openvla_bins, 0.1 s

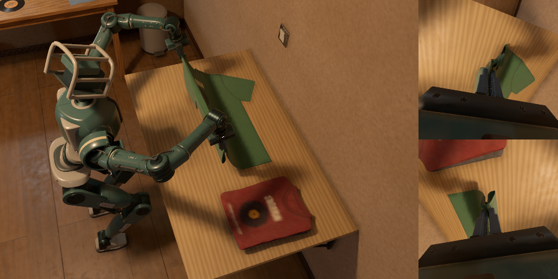R 60 31 1762, 15 55 82, -93 37 -8, 7. L -145 -433 2114, 15 55 82, 93 -37 8, 4. Base. Camera 2387, 3 -61 -79

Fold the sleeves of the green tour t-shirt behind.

122 132 130 128 128 128 18 122 133 130 128 128 128 1 128 128 128
